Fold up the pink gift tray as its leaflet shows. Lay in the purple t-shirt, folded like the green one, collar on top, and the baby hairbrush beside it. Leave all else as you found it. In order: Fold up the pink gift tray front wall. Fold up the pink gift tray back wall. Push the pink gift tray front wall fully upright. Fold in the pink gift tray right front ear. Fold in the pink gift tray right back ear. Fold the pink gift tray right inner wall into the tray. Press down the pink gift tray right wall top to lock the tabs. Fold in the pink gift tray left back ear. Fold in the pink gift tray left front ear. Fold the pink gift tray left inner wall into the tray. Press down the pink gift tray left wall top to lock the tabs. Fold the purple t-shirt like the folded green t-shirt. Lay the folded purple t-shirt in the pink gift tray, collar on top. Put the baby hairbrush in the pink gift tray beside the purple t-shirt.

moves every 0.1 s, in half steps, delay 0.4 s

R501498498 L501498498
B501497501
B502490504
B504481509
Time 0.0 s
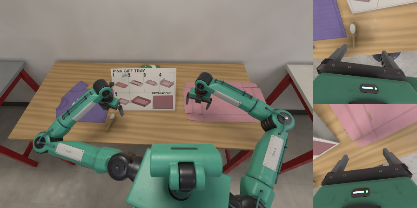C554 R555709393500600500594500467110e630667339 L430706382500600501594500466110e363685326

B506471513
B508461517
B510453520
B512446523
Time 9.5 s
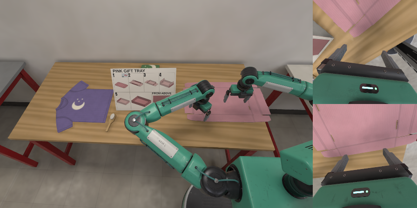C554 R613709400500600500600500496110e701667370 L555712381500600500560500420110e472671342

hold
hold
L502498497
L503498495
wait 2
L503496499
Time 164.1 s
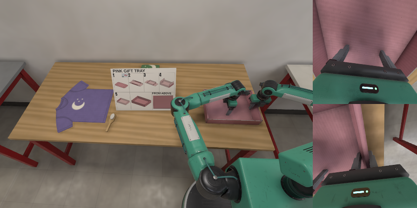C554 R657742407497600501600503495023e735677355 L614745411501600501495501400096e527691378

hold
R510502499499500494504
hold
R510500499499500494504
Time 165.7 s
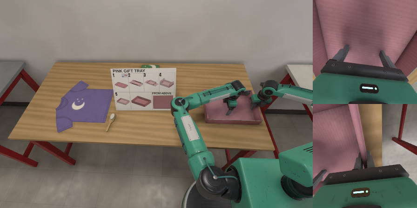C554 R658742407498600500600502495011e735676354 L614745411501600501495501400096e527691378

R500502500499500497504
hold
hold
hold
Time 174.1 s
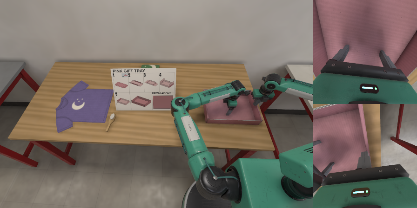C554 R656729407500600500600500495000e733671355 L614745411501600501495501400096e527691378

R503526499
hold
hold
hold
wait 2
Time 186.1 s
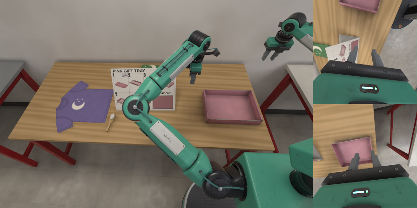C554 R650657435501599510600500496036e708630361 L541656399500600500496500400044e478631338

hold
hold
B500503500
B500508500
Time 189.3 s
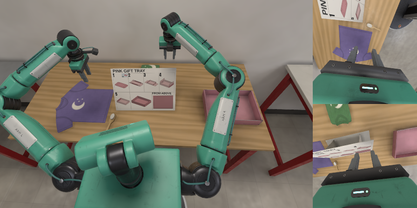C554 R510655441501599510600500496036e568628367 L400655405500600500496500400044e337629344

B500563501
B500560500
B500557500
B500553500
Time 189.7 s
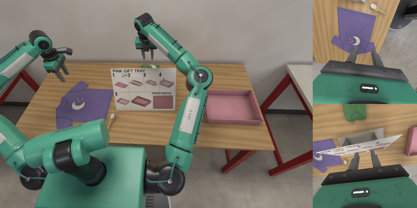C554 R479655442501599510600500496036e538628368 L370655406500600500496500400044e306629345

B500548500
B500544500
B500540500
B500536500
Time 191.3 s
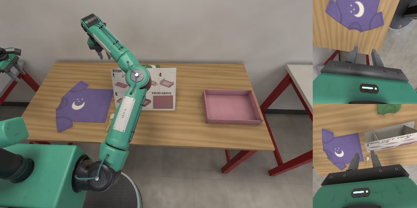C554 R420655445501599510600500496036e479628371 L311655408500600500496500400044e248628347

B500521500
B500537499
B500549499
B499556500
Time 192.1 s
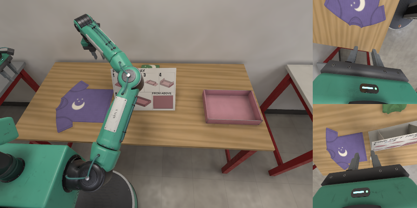C554 R408655445500599510600500496036e465628371 L299655409500600500496500400044e234629348

B500516500
hold
R512498496
L505496496
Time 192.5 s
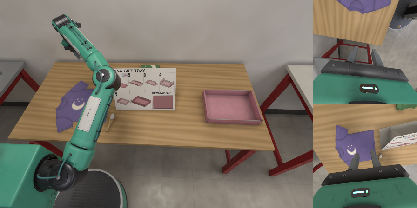C554 R384655446501599510600499495036e443628372 L275655410500600500496500400044e212628349

hold
hold
hold
hold
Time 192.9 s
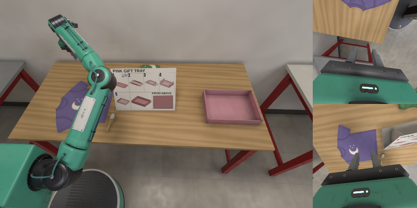C554 R382655446501599510600500495036e440628372 L273655410500600500496500400044e208628349

hold
hold
hold
R501502491500506500508 L509508497
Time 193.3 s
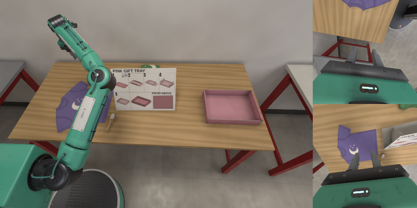C554 R380655446501599510600500496036e439628372 L271655410500600500496500400044e208629349

R504506483499514502500 L519520496
R508514474499524502500 L529534495
R510520471499528502500 L535542497
R509524468496532502500 L538546496
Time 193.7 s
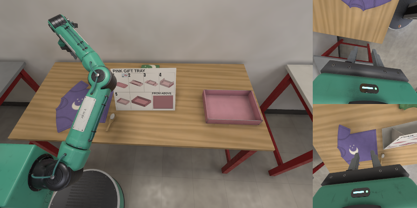C554 R381655446501599510600500495036e439628372 L272655410500600500496500400044e208629349

R508526467496532502500 L538548496
R510530466496532502500 L538548496e514506519
R510532466497532501500 L538548496
R509534468499532502500e525510490 L537548495
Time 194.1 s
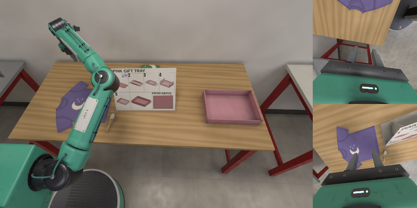C554 R382658442501600509598500480044e443629371 L277662410500600500496500400044e209630351

R509536468498530503500e525508490 L535550497
R509540468496532502500 L534550496503500499500
R511542469496532502500 L534550496
R511544469496532502500 L533550498
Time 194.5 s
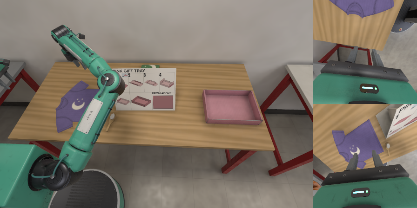C554 R384665435502600506590501457044e449631369 L285672410500600500496500400044e211632355

R511546469498532503500 L533552498
R510548471499530502500 L531552497
R513548470497530501500 L531552497e521512523
R511548469496532502500 L529552495
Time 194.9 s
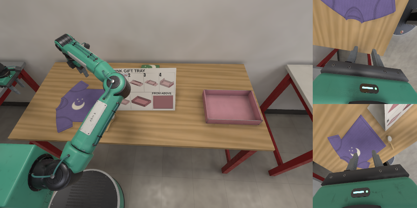C554 R385673429502600504578501437044e455633367 L292684409500600501495501400044e214635359

R511550469498532503500 L529552495
R513554470499532502500e521518490 L528552497
R514560468500532500500e522518488 L528552497
R514568468500530500500e520526492 L527554496
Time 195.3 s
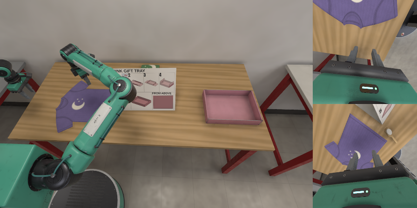C554 R387683424501600502564501423044e461638365 L298694409500600501495501400044e217638364

R514574468499530502500e523532491 L527556496
R514576471499530502500 L527554496
R516576472500528500500 L526554498
R516578472500526500500 L524556497
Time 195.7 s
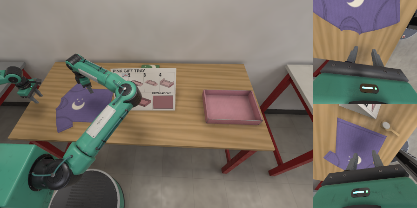C554 R390696417500600501541500409044e466642362 L305707409500600501495501400044e221642369

R515578474500526500500 L523556498e525524521
R515578474500524500500 L524554497e527520520
R514574478501522498500e511526495 L521552497
R512562482501518498500 L517544497
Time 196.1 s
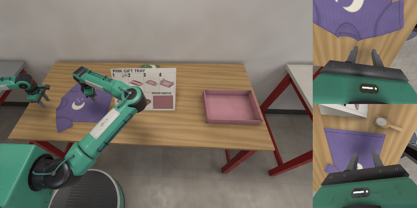C554 R394713411500600500520500402044e471649360 L311719408500600501495501400044e226647374

R507542486500514500500 L511532498
R504522491500508500500 L504516498
L501504498
hold
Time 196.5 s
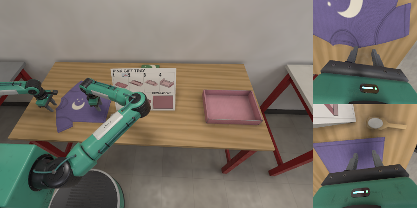C554 R397730406500600500502500400044e475656358 L315731408500600501495501400044e231652378

hold
hold
hold
R498496499
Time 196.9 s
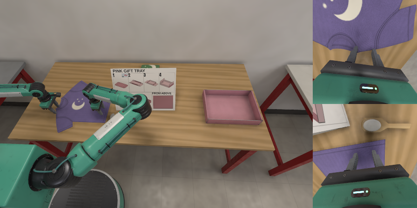C554 R398736404500600500495500400044e475658357 L317736408500600501495501400044e233654379

L497498498
R498498499
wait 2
R499512494 L501512496
R500526493 L500524493
R500532493 L500532493
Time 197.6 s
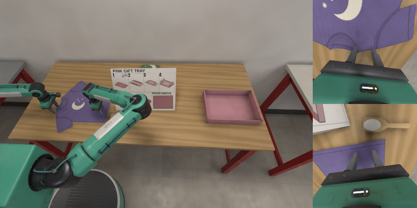C554 R398735404500600500495500400044e475658357 L317736408500600501495501400044e232654379

R499528494 L500528493
R499516494 L499518494
hold
hold
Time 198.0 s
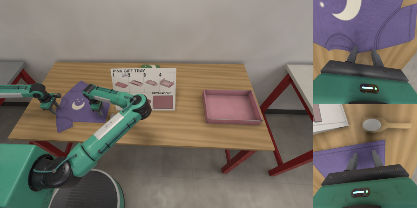C554 R398738404501600500495500400044e475660358 L317738408500600501495501400044e232656379

hold
hold
R498502499 L500500500
R498504499 L499504497
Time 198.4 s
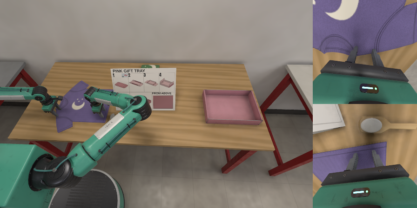C554 R398743403500600500495500400044e475662358 L317743407500600501495501400044e233658380

R499504497 L499506497
R501504498 L499504497
R501504498 L500504500
R498504499 L500504500
R498506499 L499504497
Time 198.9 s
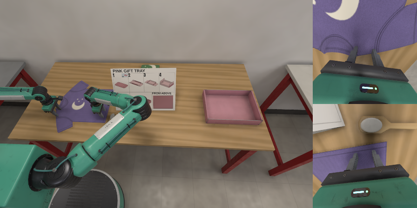C554 R398743403500600500495500400044e475662358 L317743407500600501495501400044e233659380

R499506497 L499504497
L498506499
L500506500
L498506499
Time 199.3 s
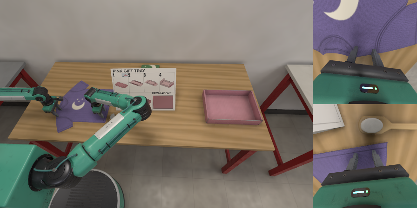C554 R398744403500600500495500400044e475663358 L317744407500600501495501400044e233659380

hold
hold
R499504497500500500494 L498506499502500501494
hold
R501506498500500500494 L498504499
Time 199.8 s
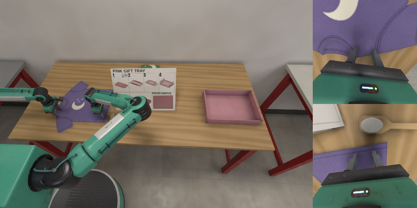C554 R398744403500600500495500400044e475663358 L317745407500600501495501400044e233660380

L498504499499500502494
R499504497
hold
hold
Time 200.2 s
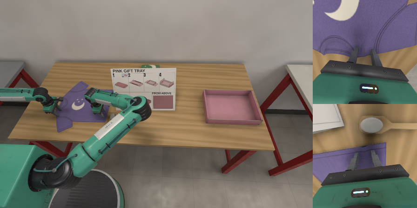C554 R398744403500600501495501400033e475663358 L317745407500600502495502400038e233660380

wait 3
R501504498500500500494 L498504499500500500494
hold
hold
R499506497498500499494 L499504497500498500494
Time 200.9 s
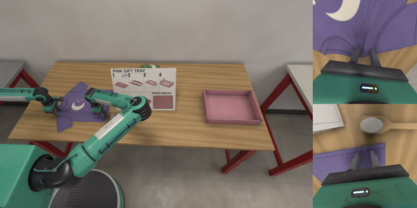C554 R398744403500600501495501400033e475663358 L317745407500600501495501400032e233660380

L499506497
R499504497
hold
L499504497
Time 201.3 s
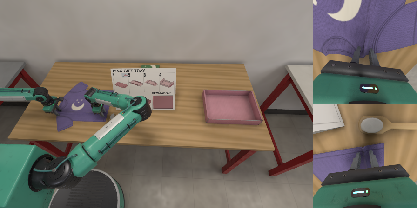C554 R398744403500600501495501400022e475663358 L317745407500600501495501400021e233660380

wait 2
R499506497500500500494 L499504497500500500494
hold
R499504497499500502494 L498504499500500500494
hold
R501506498500500500500
hold
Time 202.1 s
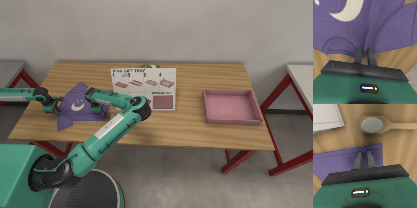C554 R398744403501600500495500400016e475663358 L317745407500600502496502400015e233660380

R499504497
L499506497
R499506497500500500503
hold
hold
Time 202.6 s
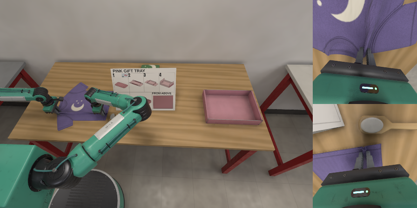C554 R398744403500600500495500400011e475663358 L317745407500600502496502400011e233660380

hold
R499506497498500499503
hold
R501504498500500500497
hold
R499506497500500500496
hold
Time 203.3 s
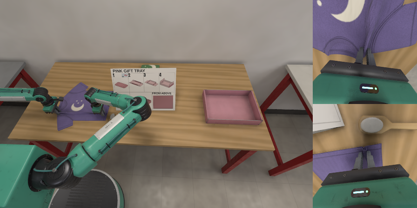C554 R398744403500600500495500400013e475663358 L317745407500600502496502400011e233660380

hold
R501504498500500500497 L498506499500500500497
L498506499500500500497
R499506497500500500497 L498504496499500502497
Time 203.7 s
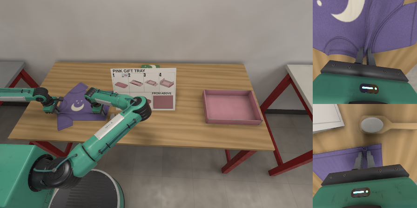C554 R398744403500600500495500400010e475663358 L317745407500600502496502400011e233660380

hold
hold
hold
hold
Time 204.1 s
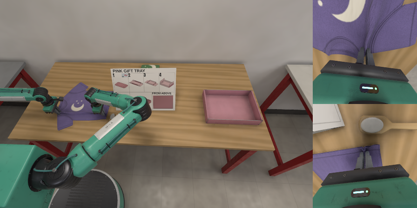C554 R398744403500600501496501400003e475663358 L317745407500600502496502400004e233660380

R501504496498500499504 L498506499
hold
hold
R499506497 L498504496
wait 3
R501494498 L498492499
R503480499 L497478501498502499500
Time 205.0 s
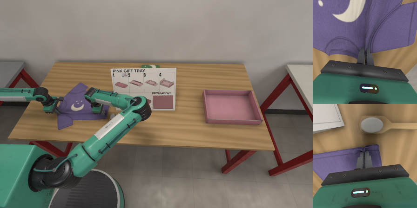C554 R398744403500600500495500400004e475663358 L317745407500600502496502400004e233660380

R502460504 L498460503
R501446506 L497446508
R502440511499500502500 L498440513
R502442518e496474502 L500444519e506472499
R502446526e492472504 L501446524
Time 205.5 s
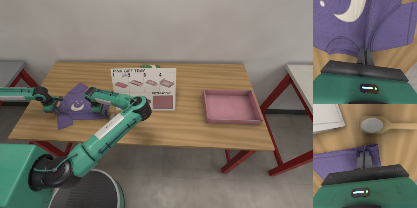C554 R398743404500600500495500400004e475662358 L317743407500600501495501400004e233659380

R502448530 L500448529
R502450530 L500450529
R502450530 L500450529
R501452532 L501450532
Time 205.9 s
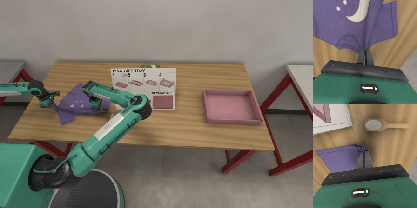C554 R398731406499600499495499400004e476657357 L317732410500600501495501400004e232654379

R501452534 L501452534500500500500
R502452537 L500454536e518480505
R503456535 L500456536
R501466527 L501464527500500500500
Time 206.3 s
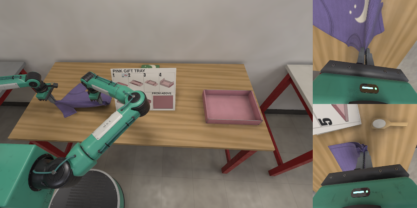C554 R399720413499600499495499400004e474653358 L317721417500600501495501400004e233649379

R501474520 L501474520
R500486512 L500486512
L499494502
hold
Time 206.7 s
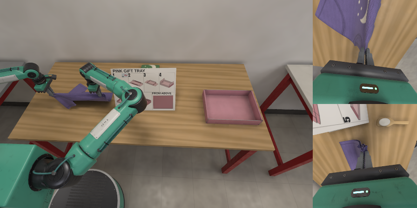C554 R399711421499600499495499400004e470649360 L317711425500600501495501400004e236645379

L499498497
hold
hold
hold
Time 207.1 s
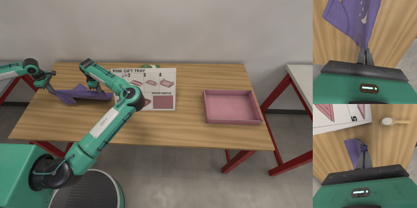C554 R399708424500600499495499400004e469648362 L317708428500600500495500400004e238644380

hold
hold
hold
hold
R500504493503500499500 L499506494
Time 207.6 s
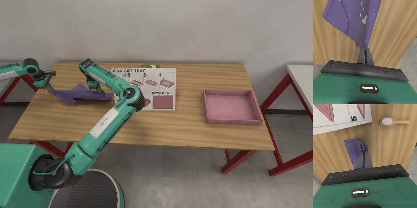C554 R399708424500600499495499400004e469648362 L317708428500600501495501400004e238644380

R500512488 L498514489
R499520483e504502498 L498520482
R498524477503500499500 L498524474
R498520470 L497522469503500499500
R497518465504500501500 L496518466504500501500
R498512463506500499500 L497512465504500501500
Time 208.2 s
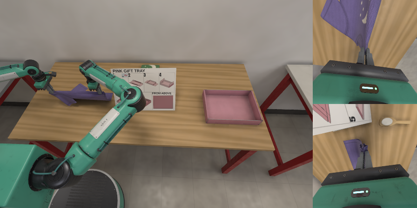C554 R399710423500600501496500400004e470649361 L317710427500600501495501400004e237645380

R499510461506500499500 L498510463504500501500
R498510463506500499500 L498510463506500499500e487496491
R497512465506500499500 L497512465507500500500
R499516466506500499500 L496516466507500500500
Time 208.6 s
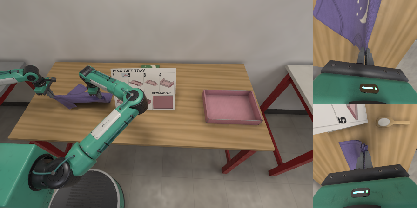C554 R399714417500600503495503400004e473650359 L317715420500600503495503400004e234647379

R499520468506500502500 L497520469507500500500
R497524472507500500500 L497524472504500501500
R499524473506500499500 L497524472504500501500
R497524472506500499500e509508494 L497526472507500500500
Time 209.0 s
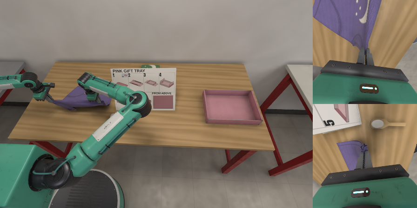C554 R399717409501600508495508400004e476651355 L317718413501600507495507400004e231646377

R499526473507500500500e507506493 L497526472507500500500
R499526473507500500500 L498526474507500500500
R498526474507500500500 L498528474507500500500
R498528474506500499500 L498528474507500500500
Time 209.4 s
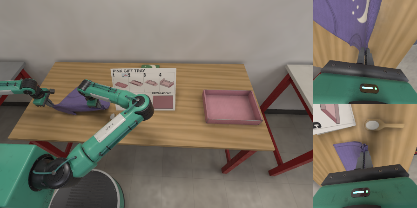C554 R398722403501599512495512401004e479653353 L316723407501599511495511401004e229648376

R499528473506500499500 L498526474507500500500
R500524471507500500500 L499524473507500500500
R499520468507500500500 L498520470507500500500
R498516467508500498500 L498518467507500500500
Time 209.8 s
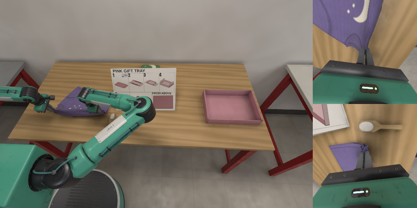C554 R398728398500599517495517402004e481655351 L316729402501599516495516401004e228650375

R496514466508500498500e510530492 L496514466508500498500e498504499
R497512465508500498500e517574482 L497512465508500498500e500498500
R500512464508500498500e519606474 L497510465509500501500e501506503
R500514464510500499500e515606469 L498512463509500501500e501514503
